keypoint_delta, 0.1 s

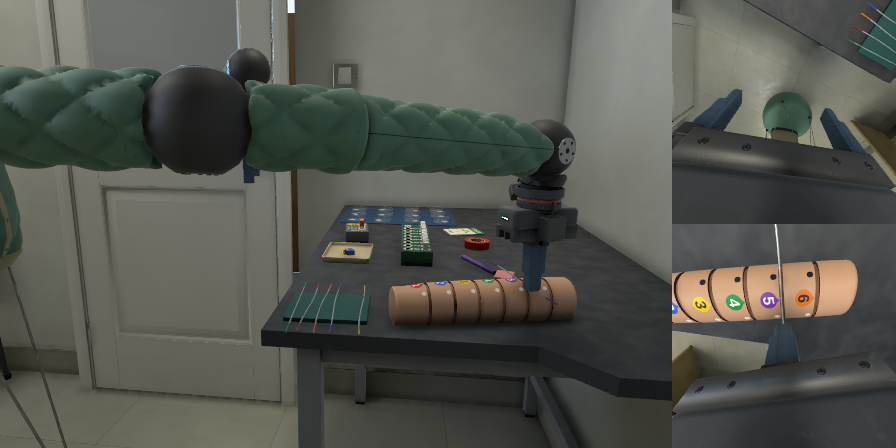R 309 259 753, 0 100 0, 96 0 27, 0. L -176 122 1052, 0 100 0, 6 0 -100, 110. Camera 1112, 0 21 98, 100 0 0

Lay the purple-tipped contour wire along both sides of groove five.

R500501501485500496516500505 L500500500500500501500500501
